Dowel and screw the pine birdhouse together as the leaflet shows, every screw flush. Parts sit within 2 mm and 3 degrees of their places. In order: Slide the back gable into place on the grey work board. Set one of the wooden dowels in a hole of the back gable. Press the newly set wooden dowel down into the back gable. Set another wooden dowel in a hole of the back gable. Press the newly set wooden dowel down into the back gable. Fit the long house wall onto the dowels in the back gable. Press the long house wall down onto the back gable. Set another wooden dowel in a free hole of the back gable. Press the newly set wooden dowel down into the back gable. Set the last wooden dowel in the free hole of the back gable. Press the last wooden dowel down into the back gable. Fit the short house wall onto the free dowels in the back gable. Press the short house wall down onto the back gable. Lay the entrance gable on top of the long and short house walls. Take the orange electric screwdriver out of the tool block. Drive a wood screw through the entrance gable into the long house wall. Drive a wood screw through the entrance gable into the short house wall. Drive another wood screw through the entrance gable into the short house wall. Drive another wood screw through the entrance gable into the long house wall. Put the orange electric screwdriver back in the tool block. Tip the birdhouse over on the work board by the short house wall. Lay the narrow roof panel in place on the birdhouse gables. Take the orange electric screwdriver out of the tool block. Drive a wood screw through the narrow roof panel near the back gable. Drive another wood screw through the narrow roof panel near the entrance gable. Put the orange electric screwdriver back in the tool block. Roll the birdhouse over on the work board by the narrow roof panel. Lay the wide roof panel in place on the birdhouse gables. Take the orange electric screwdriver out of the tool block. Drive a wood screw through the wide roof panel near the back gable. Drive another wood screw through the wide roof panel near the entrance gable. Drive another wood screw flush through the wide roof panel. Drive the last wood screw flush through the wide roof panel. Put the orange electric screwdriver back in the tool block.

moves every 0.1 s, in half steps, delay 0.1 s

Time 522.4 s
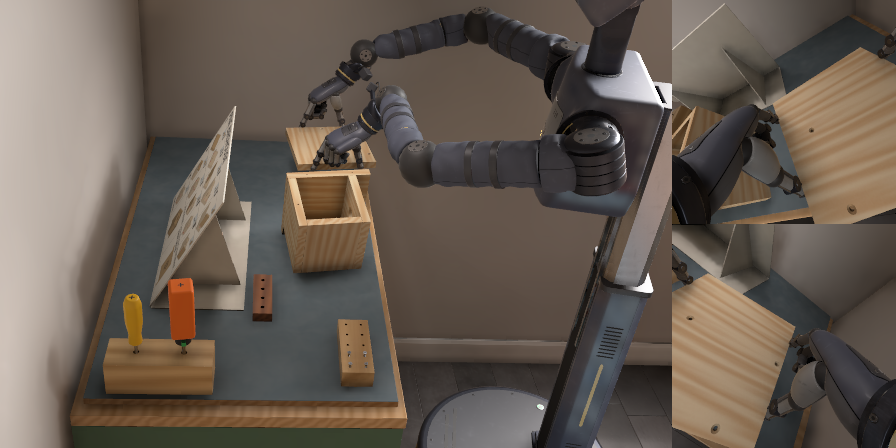C534 R513742728502599487402500479070t513491623i515608623m506544575r490540566l479539560e611672749 L524743679497599513598500522071t515511623i515393623m506457575r490460566l479461560e562693598

Rt504500500i506499501 Lt512500500
Rt506499500 Lt513500500
Rt508499500i506498501 Lt513500500i505500501
Rt508499500i506497502
Ri506497502 Lt511499500
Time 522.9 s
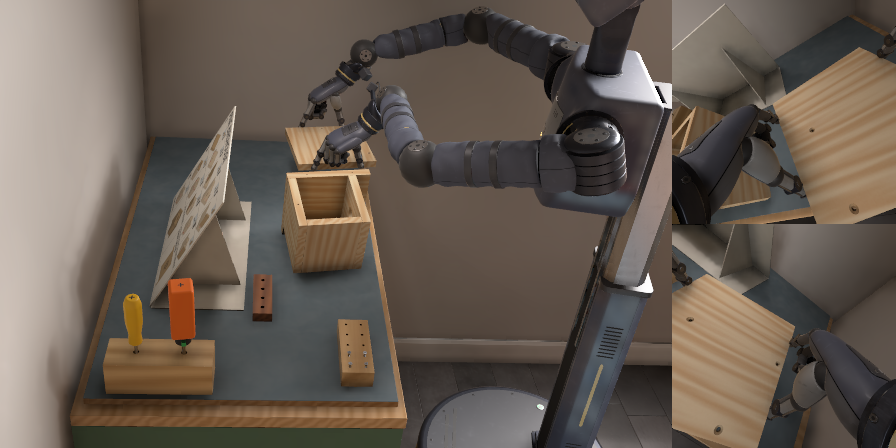C534 R513742728502599487402500480069t510492623i515608623m506544575r490540566l479539560e611672749 L524743679497599513598500522071t516512623i515394624m506457575r490460566l479461560e562693598

Ri506497502 Lt509499500
Rt508500500
Ri506497502
Lt507498500
Ri506497502 Lt507498500
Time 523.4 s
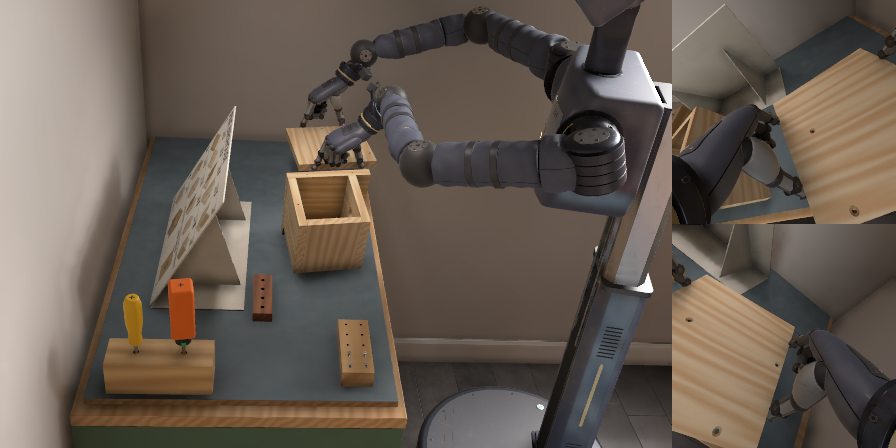C534 R513742728502599487402500480069t511491622i515606623m506544575r490540566l479539560e611672749 L524743679497599513598500522072t515513623i515395624m506457575r490460566l479461560e562693598

Rt507501501 Lt506498500i505498500
Rt503502501 Lt504497500
Rt507502501 Lt502497500
Rt503502500 Lt501497500i505499500
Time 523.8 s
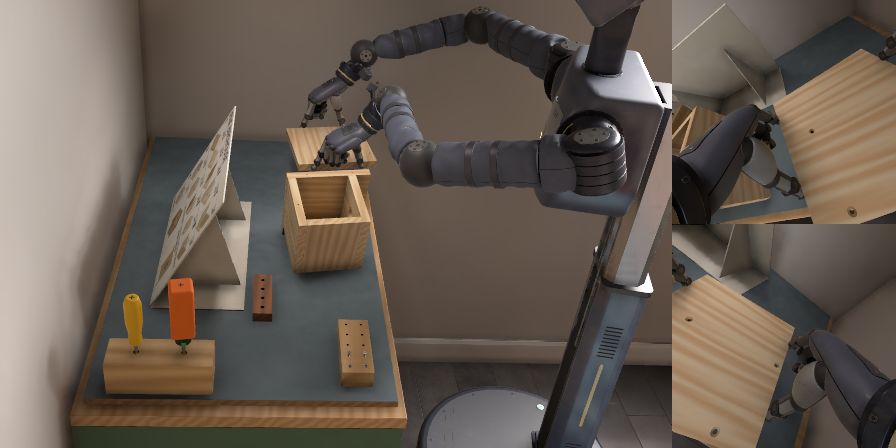C534 R513742728502599487402500480069t512490622i515605624m506544575r490540566l479539560e611672749 L524743679497599513598500522071t513512622i515394624m506457575r490460566l479461560e563693598

Rt506501500 Lt506498500
Lt508498501
Rt501501500 Lt508499501
Rt505500500i506501500 Lt506499501i505501501
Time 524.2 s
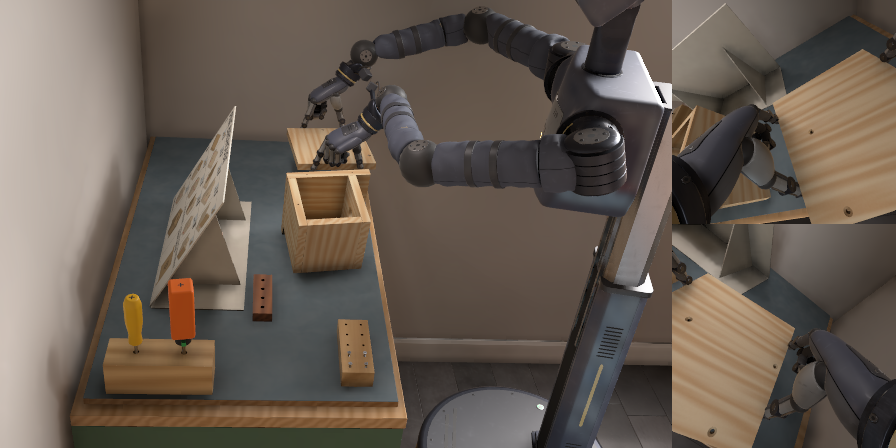C534 R513743728502599487402500480067t513492622i515604624m506544575r490540566l479539560e611672749 L524743679497599513597500522069t511510622i515393623m506457575r490460566l479461560e563693598

Rt504500500 Lt508499501
Rt506500500 Lt506499501i506501501
Ri507502500 Lt508499501
Rt505500501 Li506501501
Rt501501500i507503499
Rt506500500 Lt507499500i506502501
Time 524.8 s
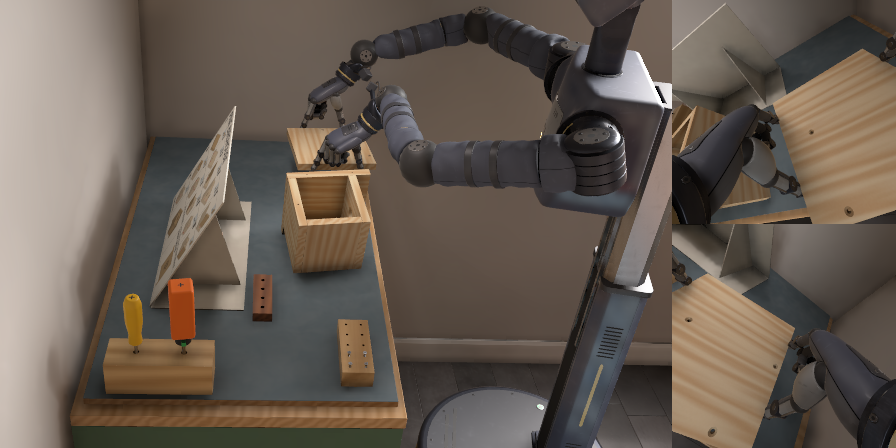C534 R513743728502599487402500480067t513492623i515605624m506544575r490540566l479539560e611672749 L524743679497599513597500523069t511509623i515393623m506457575r490460566l479461560e563693598

Rt506499500 Lt508499500
Rt505499500 Lt507499500
Rt506500500 Lt506498501
Ri507503499 Lt507498501
Rt504500500i507504499
